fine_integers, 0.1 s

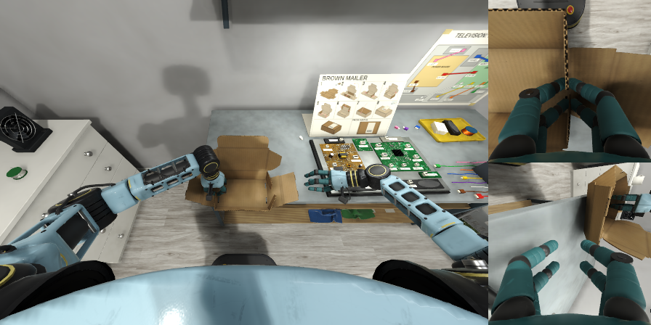R 429 -274 62, 20 80 -57, 2 58 81, 32, tips 19 -24 132, 19 24 131, -19 24 131, -19 -24 131. L 408 113 39, 0 0 -100, 3 100 0, 0, tips 18 4 130, 19 -9 131, -19 -6 131, -19 6 131. Base. Head 0 56. Camera 124 -2 668, 56 0 -83, 0 -100 0
42949,-27449,6174,1575,26375,13577,3150,1858,-2398,13155,1857,2373,13124,-1857,2389,13072,-1857,-2412,13076,40840,11296,3871,410,31392,-16,0,1827,385,13028,1857,-874,13081,-1857,-627,13079,-1857,634,13092,0,0,0,-23,9799

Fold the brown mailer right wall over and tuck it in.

43212,-25097,4350,1867,25850,13694,3167,1858,-2391,13155,1857,2434,13120,-1857,2405,13076,-1857,-2393,13057,40842,11324,3852,410,31395,-30,0,1825,-1617,11823,1857,2339,10936,-1857,2564,10843,-1857,-2636,10774,-8,12,4,-51,9789
